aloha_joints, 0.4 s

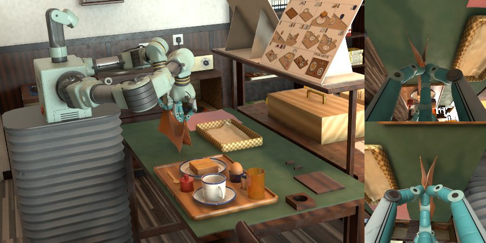R joints 106 70 -91 117 -106 106 46, 413 -316 153, 6 23 -97, -85 52 7, 0, tips 0 -9 145, 7 5 145, -4 2 144. L joints 91 3 -73 99 -128 113 87, 421 -122 154, 5 -24 -97, 88 46 -7, 0, tips 0 8 147, 6 -5 147, -5 -2 147. Torso joints 245. Base. Camera -201 -2000 702, 32 90 -30, 93 -36 -6
[1.588, 0.046, -1.281, 1.722, -2.237, 1.979, 1.511, 0.00, 0.000, 0.008, 0.147, 0.006, -0.005, 0.147, -0.005, -0.002, 0.147, 1.848, 1.223, -1.590, 2.034, -1.852, 1.848, 0.804, 0.00, 0.000, -0.009, 0.145, 0.007, 0.005, 0.145, -0.004, 0.002, 0.144, 0.245, 0.000, 0.000, 0.000]

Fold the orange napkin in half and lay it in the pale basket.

[1.646, 0.043, -1.299, 1.618, -2.228, 1.972, 1.422, 0.00, 0.000, 0.000, 0.143, -0.002, 0.001, 0.142, 0.004, 0.003, 0.142, 1.876, 1.153, -1.583, 1.946, -1.888, 1.868, 0.779, 0.00, 0.000, -0.005, 0.143, 0.002, 0.002, 0.142, -0.002, 0.001, 0.143, 0.245, 0.000, 0.000, 0.000]
